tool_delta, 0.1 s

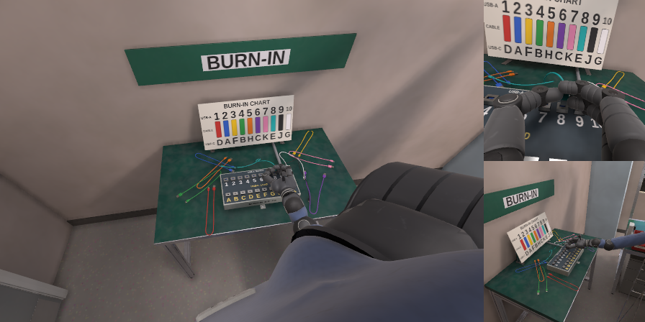R 160 853 664, -16 28 94, 98 -5 19, 0, tips 0 -14 159, 15 -1 157, -15 16 162. Base. Head -35 50. Camera 952, 0 77 64, 100 0 0

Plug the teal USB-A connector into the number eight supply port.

R499500499498501498500t500508495i500498499m500488493 E501500
